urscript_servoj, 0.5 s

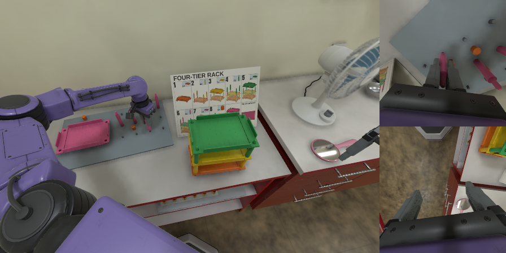R joints 154 56 51 117 89 113 -133, 401 -233 372, 0 0 -100, 56 83 0, 94. L joints 95 74 68 92 -64 -86 39, 490 448 83, 0 0 -100, 6 100 0, 17. Torso joints 828. Base. Head 27 51. Camera 119 34 689, 56 28 -78, 45 -89 0
servoj([2.6937, 0.9703, 0.8826, 2.0362, 1.5601, 1.9661, -2.3226]) # right
rq_move(0) # right
servoj([1.6601, 1.2947, 1.1794, 1.6123, -1.1238, -1.4958, 0.6849]) # left
rq_move(209) # left
set_torso([0.828])
set_base([0.000, 0.000, 0.0000])
set_head([0.4648, 0.8912])

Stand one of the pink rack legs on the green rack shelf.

servoj([2.6890, 0.9734, 0.8811, 2.0415, 1.5581, 1.9587, -2.3169]) # right
servoj([1.7916, 1.2640, 1.2883, 1.7720, -0.9605, -1.7915, 0.9941]) # left
rq_move(254) # left
set_torso([0.831])
set_base([0.000, 0.000, -0.0002])
